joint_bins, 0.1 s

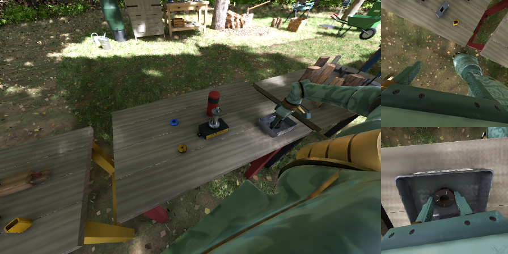R joints 124 99 -140 70 -106 77 -48, 279 -701 19, 0 1 -100, 3 100 1, 48. L joints 126 -8 64 96 -3 149 18, 331 483 446, 0 0 -100, 0 -100 0, 110. Torso joints 280. Base. Head -34 49. Camera 153 -43 533, 54 -37 -75, -56 -83 0

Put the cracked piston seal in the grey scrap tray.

128 128 128 128 128 128 128 82 128 128 128 128 128 128 128 255 128 128 128 128 128 128
